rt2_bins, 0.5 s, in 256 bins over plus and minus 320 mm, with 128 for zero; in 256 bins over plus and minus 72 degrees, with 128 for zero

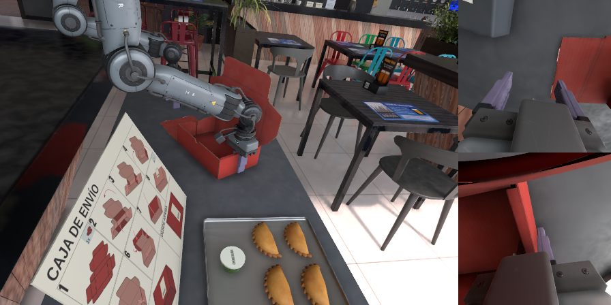R 393 -250 20, 0 0 -100, 10 -100 0, 13. L 352 222 65, 0 0 -100, -3 -100 0, 80. Base. Camera -92 -827 566, 50 67 -55, 84 -53 12

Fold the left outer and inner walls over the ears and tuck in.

0 128 126 128 133 129 128 237 129 126 112 128 128 137 39 128 128 128
